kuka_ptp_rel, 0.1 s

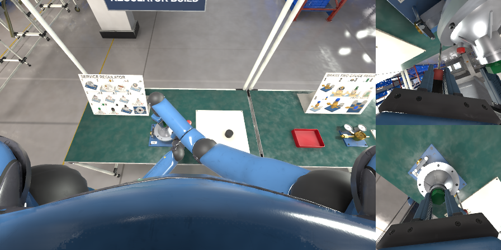R joints -42 33 63 0 -95 166, 486 152 186, 0 0 -100, 83 -56 0, 33. L joints -38 -14 95 -54 -36 29, 480 42 151, 88 -8 -46, 34 78 52, 25. Torso joints 845. Base. Camera 93 2 942, 45 1 -89, 2 -100 0

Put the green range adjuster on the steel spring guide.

R: PTP_REL {A1 -0.06, A2 -0.01, A3 0.04, A4 -0.03, A5 -0.02, A6 0.06}
R: GRIP(39.3)
L: PTP_REL {A1 0.01, A2 -0.08, A3 0.07, A4 -0.03, A5 0.02, A6 0.03}
L: GRIP(0.0)
